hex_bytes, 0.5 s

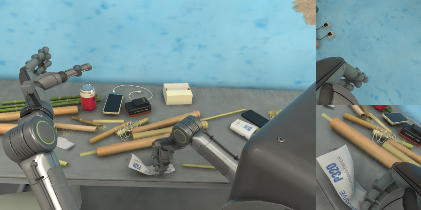R 51 823 773, -3 98 -21, -43 17 89, 5, tips 18 43 147, 25 66 148, 5 66 146, -15 66 144, -33 70 130. L -214 349 678, 50 -15 85, 86 0 -50, 114, tips 18 13 147, 25 -124 148, 5 -124 149, -15 -125 145, -33 -123 122. Camera 1641, 3 57 82, 100 -5 0

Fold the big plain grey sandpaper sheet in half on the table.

85884C7CA7A589DB64E2E7FE7DC80E7FE8448087F581C8148028647F87FF8368067FE7FC7FD800800800000800800800800800800800800800800800800800800800
